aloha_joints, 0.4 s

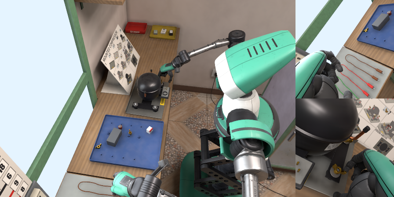R joints 89 107 -89 135 58 -53 49, 411 -380 865, -1 0 -100, 99 -16 -1, 30, tips 15 16 125, 15 78 126, 6 44 74, -10 39 65, -21 39 59. L joints 108 90 -76 100 105 -74 -17, 487 417 1037, 1 0 -100, -87 49 -1, 27, tips 16 -18 106, 17 -76 107, 6 -43 74, -10 -40 66, -21 -39 59. Torso joints 192. Base. Camera 374 719 1848, 9 -68 -73, -99 -14 0
[1.883, 1.563, -1.333, 1.748, 1.832, -1.294, -0.305, 0.28, 0.016, -0.018, 0.106, 0.017, -0.076, 0.107, 0.006, -0.043, 0.074, -0.010, -0.040, 0.066, -0.021, -0.039, 0.059, 1.553, 1.863, -1.545, 2.361, 1.012, -0.934, 0.862, 0.31, 0.015, 0.016, 0.125, 0.015, 0.078, 0.126, 0.006, 0.044, 0.074, -0.010, 0.039, 0.065, -0.021, 0.039, 0.059, 0.192, 0.000, 0.000, 0.000]

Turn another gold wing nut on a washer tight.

[1.885, 1.563, -1.331, 1.748, 1.832, -1.296, -0.305, 0.28, 0.016, -0.017, 0.107, 0.017, -0.075, 0.107, 0.006, -0.043, 0.073, -0.010, -0.040, 0.065, -0.020, -0.039, 0.059, 1.554, 1.931, -1.563, 2.460, 0.978, -0.940, 0.901, 0.31, 0.015, 0.015, 0.125, 0.015, 0.076, 0.126, 0.006, 0.044, 0.074, -0.010, 0.040, 0.066, -0.021, 0.039, 0.059, 0.191, 0.000, 0.000, 0.000]
